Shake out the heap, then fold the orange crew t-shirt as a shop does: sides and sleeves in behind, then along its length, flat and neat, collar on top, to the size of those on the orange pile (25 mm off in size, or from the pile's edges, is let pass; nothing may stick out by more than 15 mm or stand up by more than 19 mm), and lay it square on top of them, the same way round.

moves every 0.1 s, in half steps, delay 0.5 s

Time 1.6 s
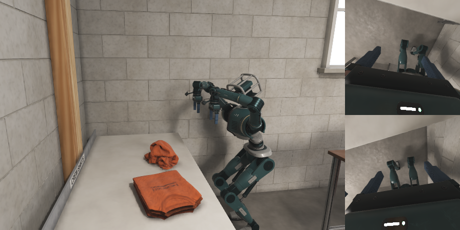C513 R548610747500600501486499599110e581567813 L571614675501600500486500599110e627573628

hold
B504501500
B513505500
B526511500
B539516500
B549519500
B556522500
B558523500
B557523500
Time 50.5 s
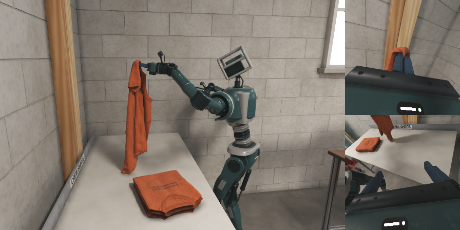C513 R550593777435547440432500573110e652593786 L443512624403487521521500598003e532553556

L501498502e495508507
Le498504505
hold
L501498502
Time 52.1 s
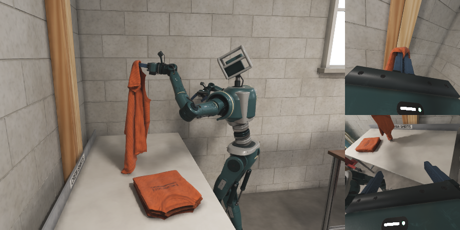C513 R550593777435547440432500573110e652593786 L443512625403486520521500598003e519569561

hold
hold
hold
hold
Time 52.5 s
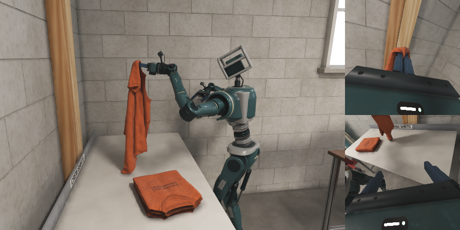C513 R550593777435547440432500573110e652593786 L442512625403486520521500598003e519569561

hold
hold
hold
hold
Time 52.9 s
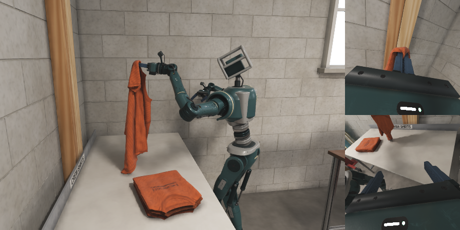C513 R550593777435547440432500573110e652593786 L442512625403486520521500598003e519569561

hold
hold
hold
hold
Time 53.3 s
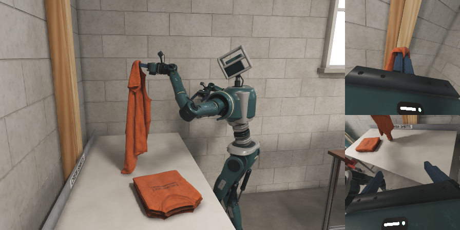C513 R550593777435547440432500573110e652593786 L442512625403486520521500598003e519569561

hold
hold
hold
hold
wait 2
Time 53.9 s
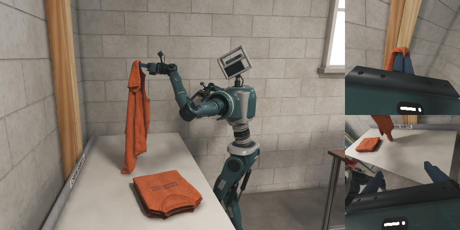C513 R550593777435547440432500573110e652593786 L442512625403486520521500598003e519569561

hold
hold
hold
hold
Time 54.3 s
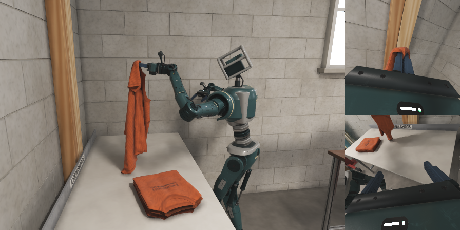C513 R550593777435547440432500573110e652593786 L442512625403486520521500598003e519569561

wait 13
R473502473499508503497 L500498504501498497500
R446502447496514506500 L499496507501494497500
R436502432496518509496 L498496505500492496500
R435502434496518509495 L499496507500492496500
R435502434497518508500 L499494507500492496500e525438501
R435502434497518508497 L500496509500492496500
R437502433496518509500e460508500 L499496507500492496500
R438502435496518509497 L499496507500492496500
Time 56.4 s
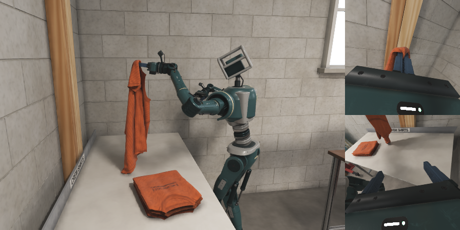C513 R542593770430544444437499578105e651594786 L442512625402488518518500598003e522563560

R436502436496518509500 L499496507500492496500
R436502436496518509500 L500496509500490496500
R437502433496518509500 L498496510500490496500
R437502433497518508495 L497496508498492496500
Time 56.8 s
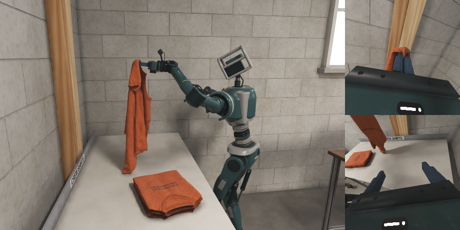C513 R529594756421539453448498585099e644598786 L442512627401492512512499599003e527550560

R438502435497518508500 L499496507498492496500
R438504435497518508497 L499496507500492496500
R437504438495518507500 L499496507500492496500
R437504438495518507497 L499496507501492497500
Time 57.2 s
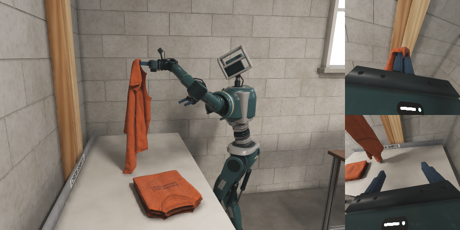C513 R515594742413532463460498591096e633601785 L442511628400495505505499600003e528541563

R438504435497520508500 L499498507501492497500
R439504434497520508500 L499498507500492496500
R438506435497518508500 L501496506500492496500
R443506441498516505500 L501496506500492496500
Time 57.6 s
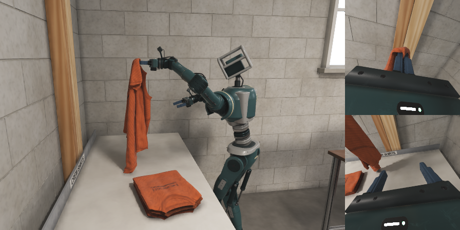C513 R502595728407526473472498596088e615609778 L441510630400499499499500600003e529534566

R465502462499510503500 L500498504
R489502488499504503497
L501498502
R501500502500500500500
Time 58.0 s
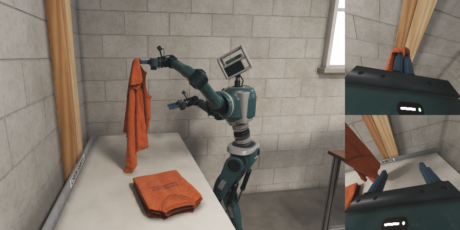C513 R488595715403520486485499599085e598620762 L441510631400502493493500600003e530529570

hold
hold
hold
hold
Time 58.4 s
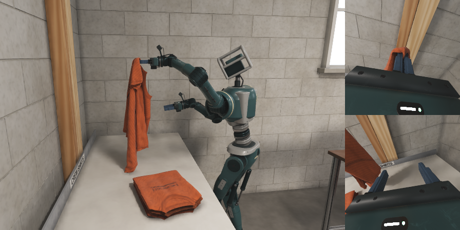C513 R482596708402517491491500600082e590623750 L441510632401503490490500600003e530526573

hold
hold
hold
hold
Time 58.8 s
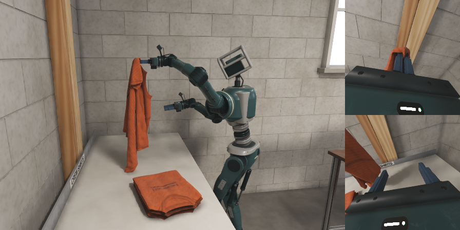C513 R482595708402517491491500600082e590623750 L441509632401503490490500600003e530525573

hold
hold
hold
hold
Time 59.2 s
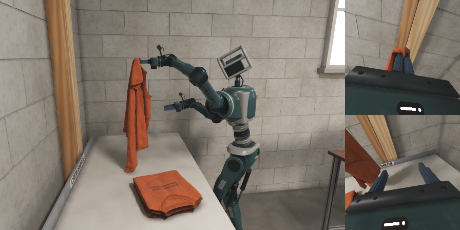C513 R482595708402517491491500600082e590623750 L441509632401503490490500600003e530525573

hold
L501500502
L502500504 B499501500
L501498506 B498502500
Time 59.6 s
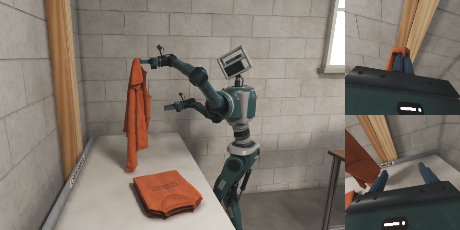C513 R482595708402517491491500600082e590623750 L441509632401503490490500600003e530526573

L500498509 B497504500
L499500512 B496505500
L498500514 B496505500
L499498516 B495506500
L501498520 B494507500
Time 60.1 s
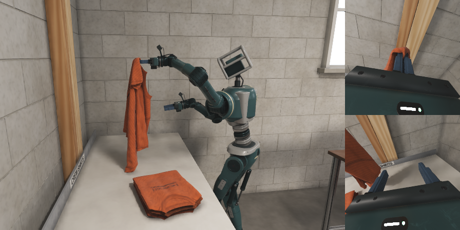C513 R482595708402517491491500600082e590623750 L441509632401503490490500600003e530525573

L500500522 B493509500
L500500522 B493509500
L499500525 B492510500
L499498530 B491511500
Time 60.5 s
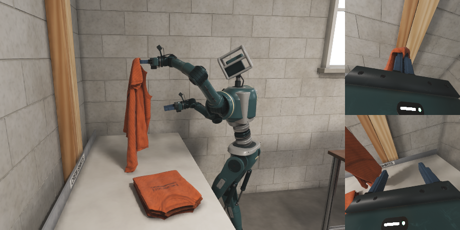C513 R482595705402517491491500600082e590623747 L441510632401503490490500600003e530524573

L499500530 B491512500
L499500530 B491512500
L498500532 B490512500
L499498534 B489512500
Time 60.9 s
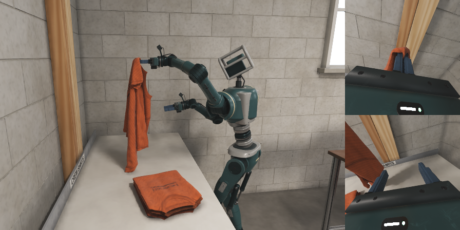C513 R482595701402517491491500600082e591623743 L441509632401503490490500600003e530521572

L501498533 B489513500
L501498533 B490513500
L498500535 B490513500
L498502535 B489513500
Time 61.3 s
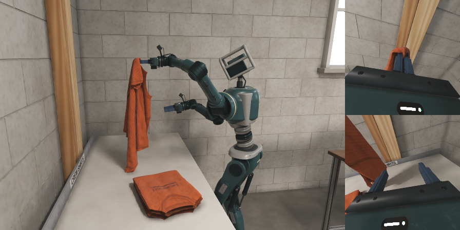C513 R482595695402517491491500600082e591623737 L441510632401503490490500600003e529518571

L502498535 B489514500
L501498533 B489514500
L498500532 B489513500
L498502535 B490513500
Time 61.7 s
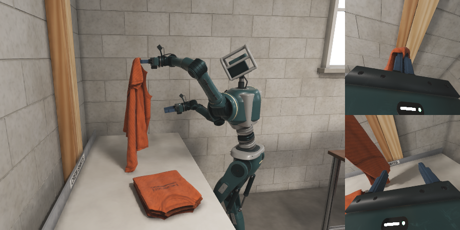C513 R483595688402517491491500600082e591623730 L441509632401503490490500600003e528515570

L501498533 B490512500
L500498531 B490512500
L499500530 B491511500
L500498527 B492511500
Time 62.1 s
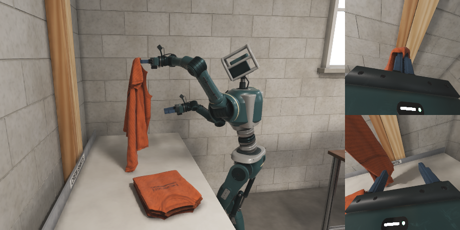C513 R483595680402517491491500600082e591623722 L441509632401503490490500599003e527512570

L498502526500500500500 B492510500
L498500523e474516515 B492509500
L501500520e475516513 B493508500
L500498518e481512512 B494508500
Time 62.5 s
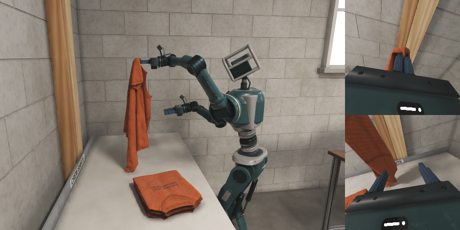C513 R483596674402517491491500600082e592623715 L441509632401503490490500599003e527511569

L498500519e487510514 B495507500
L499500516e488508513 B495506500
L502498513e488508508 B496504500
L502498508e492506506 B497503500
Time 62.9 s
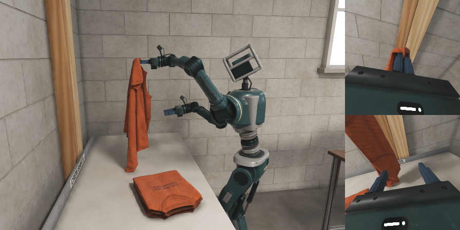C513 R483596668402517491491500600082e592623710 L441510632401504490490500599003e523513568

L499500507e494504505 B498502501
hold
hold
hold
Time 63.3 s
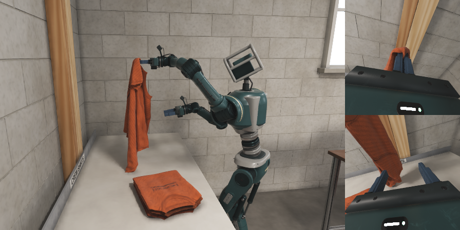C513 R483596664402517491491500600082e592623706 L441510632401503490490500599003e519515567

hold
hold
hold
hold
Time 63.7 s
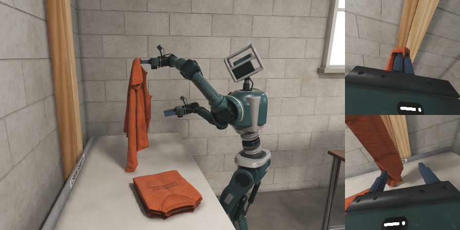C513 R484595663402517491491500600082e592623705 L441509632401503490490500599003e518516567

hold
hold
hold
hold
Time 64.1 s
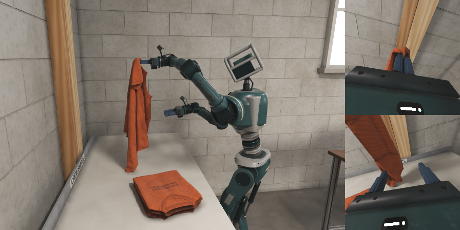C513 R484595663402517491491500600082e592623705 L441509632401503490490500599003e518516567

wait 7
R494504471
R487506444500502500497
R483508432
R483508432500504500500
R486508433
R485508431500502500500
R484510434e478496448
R486508438500502500497e481494454
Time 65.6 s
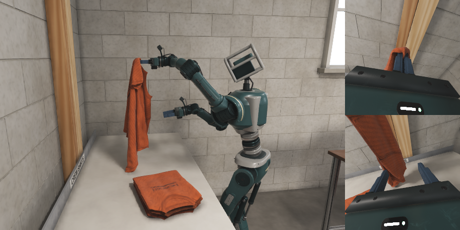C513 R482596655402517492492500600079e589624700 L441509632401503490490500599003e518516567

R493504461500502500497
hold
hold
hold
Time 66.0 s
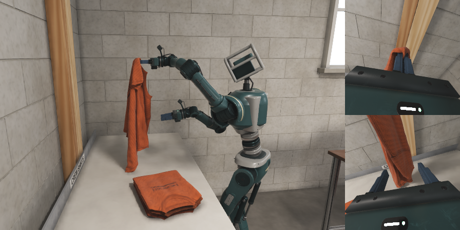C513 R478598641402517494494500600079e584625688 L441509632401503490490500599003e518516567

hold
hold
hold
hold
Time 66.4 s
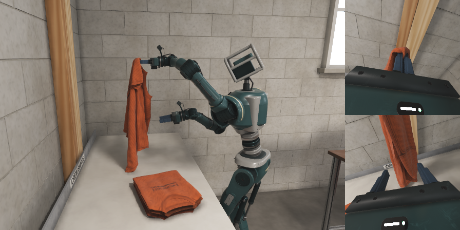C513 R477599634402517495495500600076e581624681 L441509632401503490490500599003e518516567

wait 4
R473498500500500500497
R446496500
R436496501500500500496e462452499
R437496503500500500493e461444507
